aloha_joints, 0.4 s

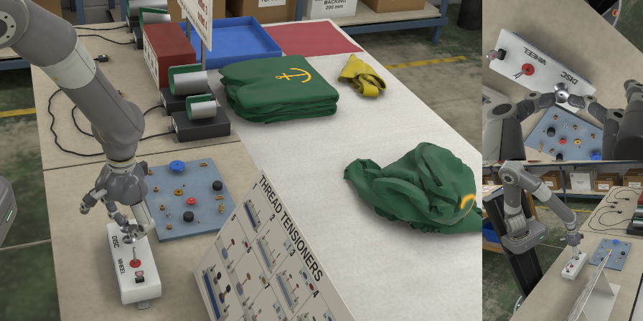R joints 11 25 46 135 -44 37 -87, 378 191 951, 0 0 -100, -76 64 0, 19, tips 0 -24 158, 30 113 165, 0 18 160, -30 115 165. Torso joints 820. Base. Camera 604 -798 1872, 2 81 -59, 100 1 5
[0.198, 0.440, 0.804, 2.355, -0.775, 0.645, -1.516, 0.12, 0.000, -0.024, 0.158, 0.030, 0.113, 0.165, 0.000, 0.018, 0.160, -0.030, 0.115, 0.165, 0.820, 0.000, 0.000, 0.000]

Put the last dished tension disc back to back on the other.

[0.178, 0.454, 0.785, 2.352, -0.792, 0.634, -1.493, 0.03, 0.000, -0.021, 0.156, 0.030, 0.113, 0.165, 0.000, 0.012, 0.156, -0.030, 0.118, 0.163, 0.820, 0.000, 0.000, 0.000]
